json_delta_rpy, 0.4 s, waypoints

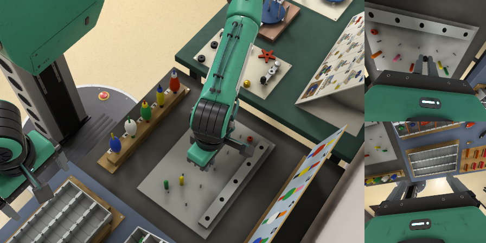R 452 -343 1063, 0 0 -100, 0 -100 0, 110. L 605 -14 824, 1 0 -100, 0 -100 0, 13. Base. Camera 858 -423 1797, -33 41 -85, 79 61 -2

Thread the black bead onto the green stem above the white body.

{"right": {"position": {"x": 0.5, "y": 0.2, "z": -0.8}, "rotation": {"roll": -0.1, "pitch": -0.1, "yaw": 0.0}}, "left": {"position": {"x": -85.6, "y": -16.1, "z": 41.0}, "rotation": {"roll": 0.1, "pitch": 0.3, "yaw": -0.9}, "grip": 0.00}, "base": {"forward": 0.6, "left": 0.0, "turn_left": 0.0}}
